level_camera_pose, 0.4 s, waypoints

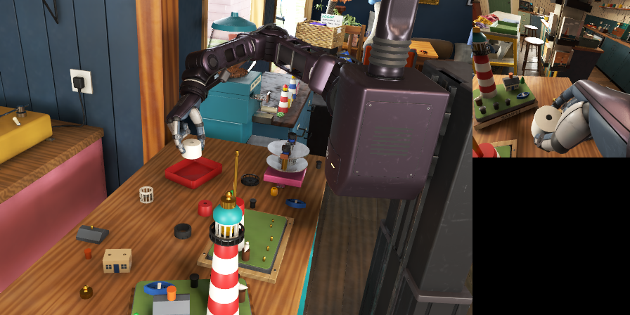R -79 394 856, 30 89 -35, -74 -1 -67, 23, tips 13 15 104, 12 63 105, 6 38 53, -9 36 47, -18 35 43. Base. Camera 652, 2 44 90, 100 -5 0
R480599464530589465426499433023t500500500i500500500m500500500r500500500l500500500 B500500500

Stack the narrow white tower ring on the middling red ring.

R503587455544589484466500406008t501514497i502486497
